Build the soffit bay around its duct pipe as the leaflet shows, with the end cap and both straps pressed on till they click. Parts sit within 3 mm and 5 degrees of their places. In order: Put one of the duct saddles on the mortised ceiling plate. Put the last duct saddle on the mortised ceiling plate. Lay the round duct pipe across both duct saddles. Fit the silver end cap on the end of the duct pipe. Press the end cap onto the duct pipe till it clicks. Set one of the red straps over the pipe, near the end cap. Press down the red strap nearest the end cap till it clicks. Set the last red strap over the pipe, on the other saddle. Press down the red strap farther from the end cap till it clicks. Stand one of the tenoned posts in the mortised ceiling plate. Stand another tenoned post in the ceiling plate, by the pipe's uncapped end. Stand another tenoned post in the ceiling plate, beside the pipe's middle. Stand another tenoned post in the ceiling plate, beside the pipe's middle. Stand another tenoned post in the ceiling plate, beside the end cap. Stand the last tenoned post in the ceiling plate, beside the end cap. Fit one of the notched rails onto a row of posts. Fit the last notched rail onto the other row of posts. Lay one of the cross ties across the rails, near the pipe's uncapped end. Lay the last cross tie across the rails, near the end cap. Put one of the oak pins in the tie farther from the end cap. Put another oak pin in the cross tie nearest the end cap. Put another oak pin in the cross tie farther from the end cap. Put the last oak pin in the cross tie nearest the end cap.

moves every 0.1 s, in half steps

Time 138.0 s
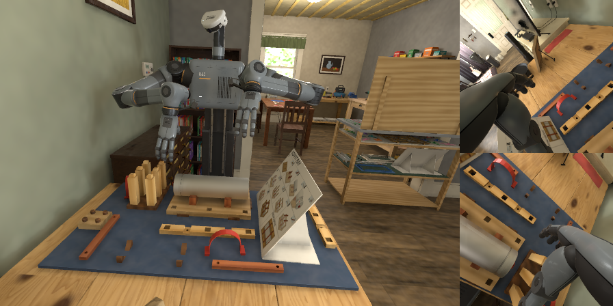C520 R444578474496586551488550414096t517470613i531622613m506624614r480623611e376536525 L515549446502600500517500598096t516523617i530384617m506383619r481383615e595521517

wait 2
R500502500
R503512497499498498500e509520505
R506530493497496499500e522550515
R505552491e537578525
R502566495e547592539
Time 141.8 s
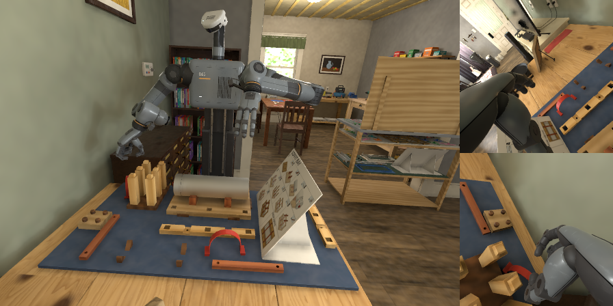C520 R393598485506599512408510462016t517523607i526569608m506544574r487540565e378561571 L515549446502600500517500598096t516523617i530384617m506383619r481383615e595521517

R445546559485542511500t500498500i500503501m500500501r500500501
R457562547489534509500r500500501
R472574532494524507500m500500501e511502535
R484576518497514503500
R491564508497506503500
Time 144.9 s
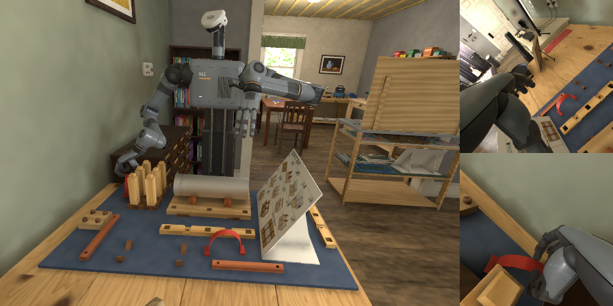C520 R382625496500600500401500489007t517528608i525560608m506544571r487540563e383564585 L515549446502600500517500598096t516523617i530384617m506383619r481383615e595521517

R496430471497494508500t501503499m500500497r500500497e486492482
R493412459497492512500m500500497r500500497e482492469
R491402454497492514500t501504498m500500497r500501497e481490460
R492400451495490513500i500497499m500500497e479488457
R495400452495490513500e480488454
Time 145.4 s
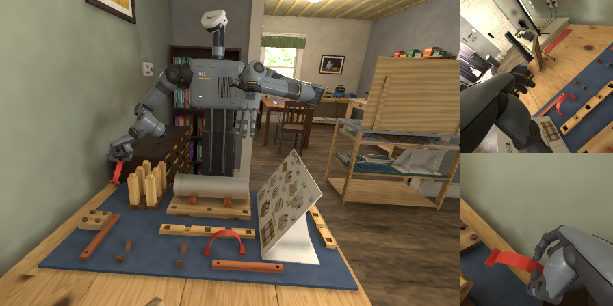C520 R380600484489599496402488482004t518531607i525558608m506544566r487541559e378561577 L515550446502600500517500598096t516523617i530384617m506383619r481383615e595521517

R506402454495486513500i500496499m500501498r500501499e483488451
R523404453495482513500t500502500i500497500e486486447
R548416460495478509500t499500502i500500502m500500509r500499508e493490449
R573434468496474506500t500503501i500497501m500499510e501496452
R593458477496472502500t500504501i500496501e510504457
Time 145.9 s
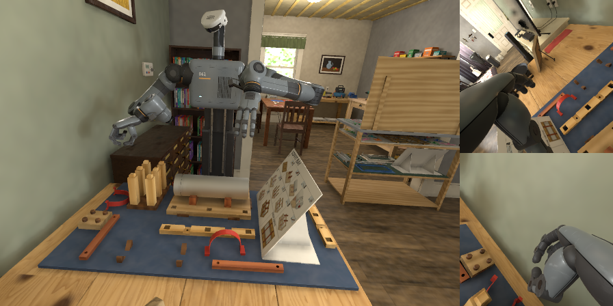C520 R392579473482598488409479464000t518534607i525555609m506544574r487540565e375559563 L515549446502600500517500598096t516523617i530384617m506383619r481383615e595521517

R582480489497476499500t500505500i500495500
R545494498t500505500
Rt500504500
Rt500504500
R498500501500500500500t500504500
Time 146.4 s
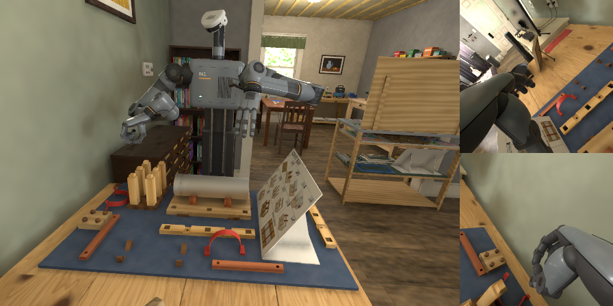C520 R400577473483598486412479457000t517539608i524551609m506544575r487540566e377560559 L514549446502600500517500598096t516523617i530384617m506383619r481383615e595521517

Rt500502501i500502504m500500502
Rt499490510i501516513m500502515r500499508
Rt496469516i503536516m500514535r500502529
R500500500t500454512i504544509m500545544r498530551
Rt502462504i503537500m500559532r496557544
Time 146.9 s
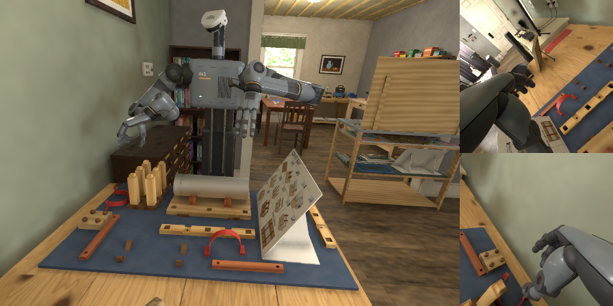C520 R400577473483598486412479457062t515504625i528593626m506571620r487554611e377560559 L515549446502600500517500598096t516523617i530384617m506383619r481383615e595521517

Rt502476498m500547513r495559523
Rt501489498m500521502r497538503
Rm500507499r499516498
Rm500503499r499507498
Rr500503499
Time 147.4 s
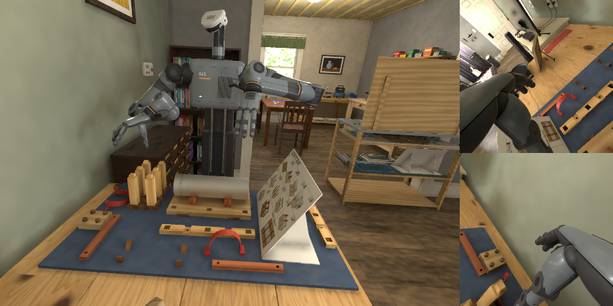C520 R400577473483598486412479457096t517487622i529606623m506607625r482606621e377560559 L515549446502600500517500598096t516523617i530384617m506383619r481383615e595521517

hold
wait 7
R500484500t500508502i500498501m500498500r500497500
R498464501t500514502i499492502m500492500r501492500e505502491
R494438501500496500500t500516501i499489501m500488500r501488500e551542498
R483422505500490500500t500512500i499489500m500488500r501488500e597574504
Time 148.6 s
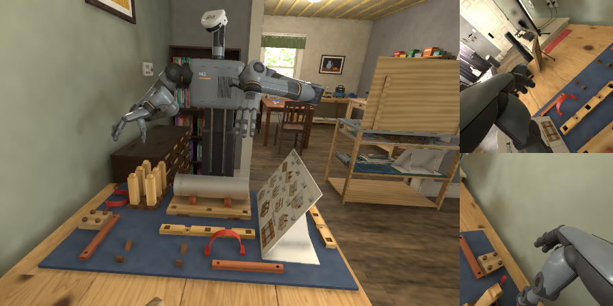C520 R400569472483598486413479456082t517500624i528598625m506600625r483599621e382563558 L514549446502600500517500598096t516523617i530384617m506383619r481383615e595521517

R458422518501484502500t499510500i499490500m500488500r501488500e584562518
R432432525502476504500t499512500i499489500m500488500r501488500e531526532
R411456530502466504500t500513500i499488500m500488500r501488500
R399480533500460504500t500512500i499489500m500488500r501488500
R398498535500458504500t500509500i499488500m500488500r501488500
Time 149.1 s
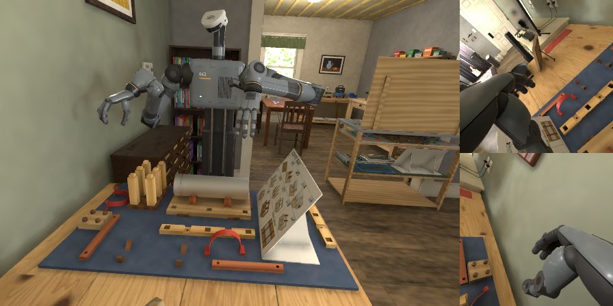C520 R381555478486598484428479434046t517518624i527580625m506580625r485579621e389570571 L515549446502600500517500598096t516523617i530384617m506383619r481383615e595521517

R404512535502456506500t500508500i499488500m500488500r501489500
R418538533506456508500t500500499i500498500m500499500r500495500
R436566528507456510500t501505498i500497499m500498499r500496500
R461590521509460511500t500502500i500496500m500496500
R487604514510466513500t500502500i500496500m500497500
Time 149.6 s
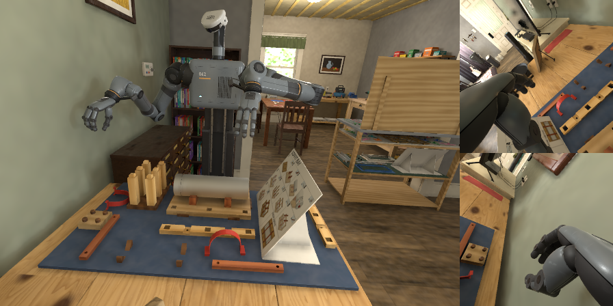C520 R361568486486598484461480410028t517526623i526570624m506571624r486568621e390565595 L515549446502600500517500598096t516523617i530384617m506383619r481383615e595521517

R508608508512472512500t500503500i500496500m500498500
R519606505512478512500t500499500i500499500
R527604502510480513500t500503500i500498500m500498500
R530606500510482513500t500499500i500501500
R532604499510482513500t500502500i500498500m500499500
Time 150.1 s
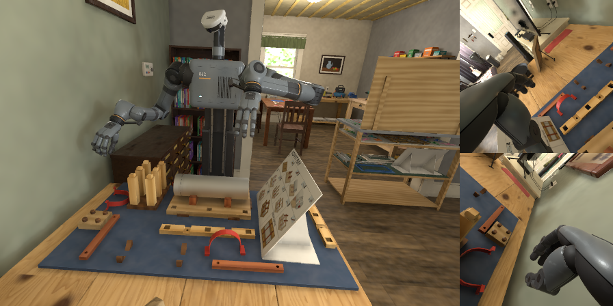C520 R366596488477597491484487402023t517528623i525567625m506568624r486568621e395565603 L515549446502600500517500598096t516523617i530384617m506383619r481383615e595521517

R533602501510482513500t500498500i500501500
R531604502510484513500
R530602500509484511500i500501500
R530596500509484511500
R527584502508486509500
